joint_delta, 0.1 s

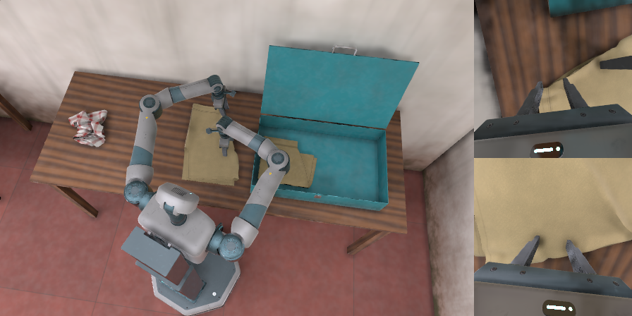R joints 96 4 -99 88 96 -82 -29, 577 93 817, 0 0 -100, 93 37 0, 70. L joints 97 32 -96 73 101 -79 -28, 750 195 870, 7 -18 -98, -93 -37 0, 53. Torso joints 568. Base. Camera -178 -395 2601, 37 21 -91, 50 -87 1

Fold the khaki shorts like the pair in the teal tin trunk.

R499500499500499501500500 L505495473474496479478496 B500500500
